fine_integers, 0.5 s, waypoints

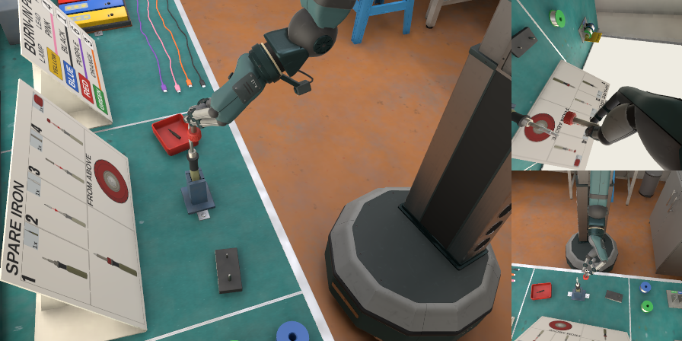R 689 -126 286, 51 -64 -58, 79 62 0, 0, tips 15 36 124, 16 56 125, 7 45 63. Camera 909 429 840, -34 -55 -76, -86 51 2
68861,-12572,28626,9784,20059,-5009,0,1507,3629,12418,1604,5597,12546,664,4518,6269

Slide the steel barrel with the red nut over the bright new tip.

68188,-16046,29180,10162,19744,-5368,47,1518,4384,12147,1707,4779,12237,659,4460,6321
